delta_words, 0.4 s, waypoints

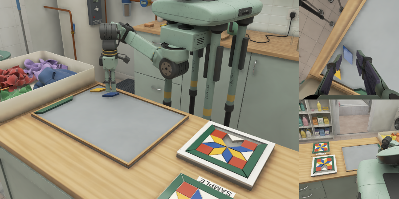R -165 516 1132, 0 100 0, -5 0 -100, 41. Base. Camera 576, 1 46 89, 100 -1 0

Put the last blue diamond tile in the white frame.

R left 7 down 6 away 4 tipaway 0 B500500500
